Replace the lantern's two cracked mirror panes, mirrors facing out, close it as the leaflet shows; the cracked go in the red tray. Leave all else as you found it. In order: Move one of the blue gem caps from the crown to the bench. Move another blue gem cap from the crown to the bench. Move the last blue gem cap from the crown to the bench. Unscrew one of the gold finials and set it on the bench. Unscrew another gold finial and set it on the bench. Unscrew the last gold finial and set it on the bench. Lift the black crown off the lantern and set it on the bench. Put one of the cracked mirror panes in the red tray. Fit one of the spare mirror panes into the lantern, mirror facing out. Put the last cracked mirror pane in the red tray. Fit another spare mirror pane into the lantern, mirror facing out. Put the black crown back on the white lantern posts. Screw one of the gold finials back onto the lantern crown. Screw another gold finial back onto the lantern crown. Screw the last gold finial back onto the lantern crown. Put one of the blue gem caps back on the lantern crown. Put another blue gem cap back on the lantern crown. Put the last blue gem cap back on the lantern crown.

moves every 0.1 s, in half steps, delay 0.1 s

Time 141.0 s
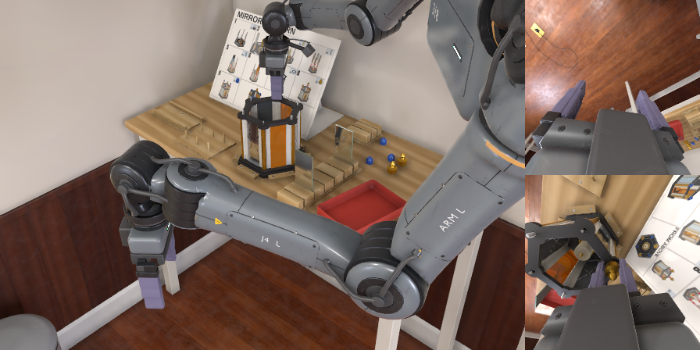C536 R505689606500600500510500600026e554612543 L452671416500600500506500600094e533629377

hold
hold
R500500500
R500500500500510500500
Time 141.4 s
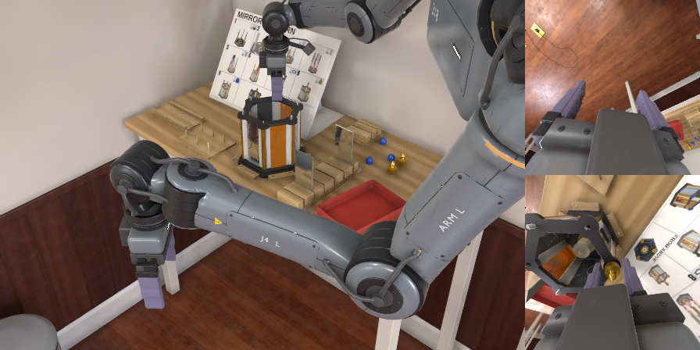C536 R505689606500600500505500600037e554611544 L452671416500600500506500600094e533629377

R500500500500550500500
R498500499500594500500
R499502497500612500500
R500502500502616501500
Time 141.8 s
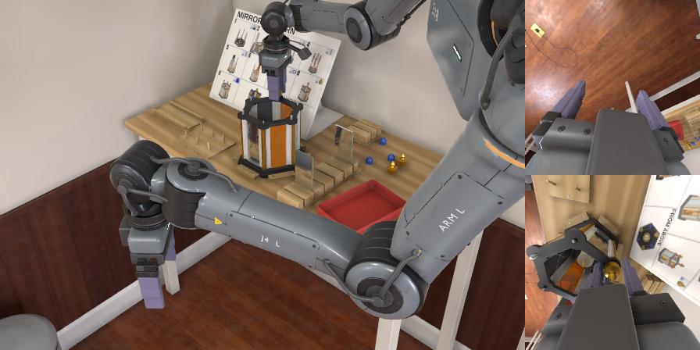C536 R505689606500600499552500586037e554613541 L452671416500600500506500600094e533629377

R502500501503616499500
R500500500500616500500
R498500499500616500500
R500500500501616498500
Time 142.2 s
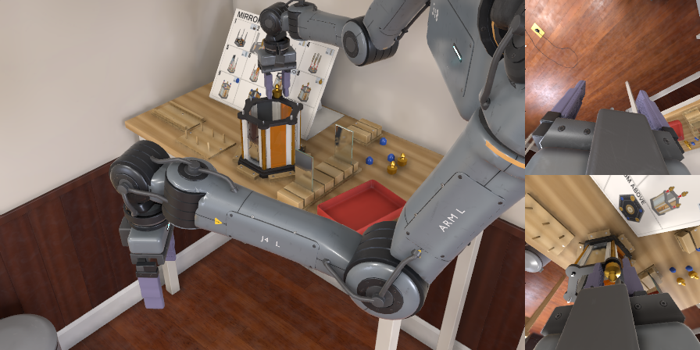C536 R505690606500600499599500513037e552619533 L452671416500600500506500600094e533629377

R500500500501614498500
R500500500502614501500
R500500500502616501500
R500500500501616498500
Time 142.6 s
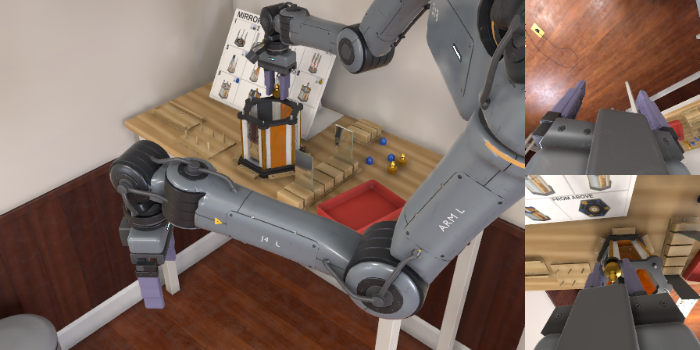C536 R505690606499600500572500431037e549621528 L452671416500600500506500600094e533629377

R499500502501616498500
R499500502501614498500
R501500498500614500500e482494502
R500500500500616500500
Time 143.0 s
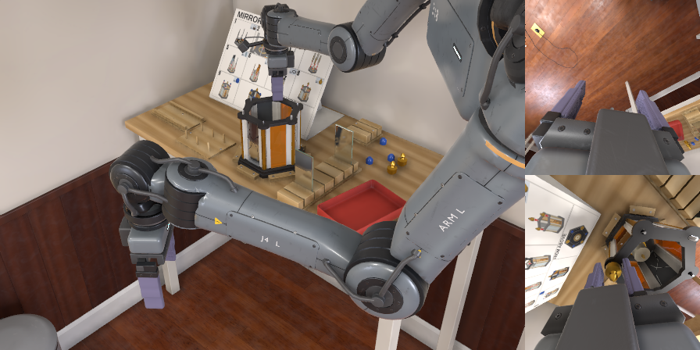C536 R505690606500600500491500400037e544620527 L452671416500600500506500600094e533629377

R502500501501616498500
R499498502501616498500
R499500502501616498500e466476511
R500500500501608498463
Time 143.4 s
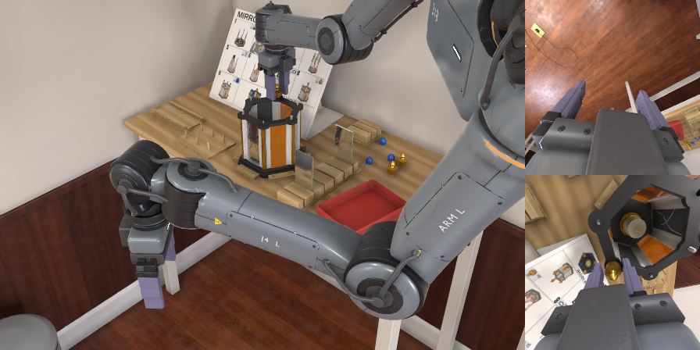C536 R505690606500600500417499445037e538617528 L452671416500600500506500600094e533629377

R501500498500566500500
R500498500500520500500
hold
hold
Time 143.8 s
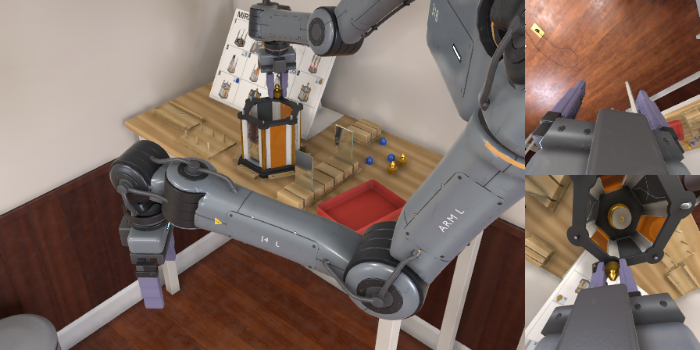C536 R505689606499600500402500482025e533613530 L452671416500600500506500600094e533629377

hold
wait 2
R500500500501450498500
R500500500501402498500
R502500501500386500500
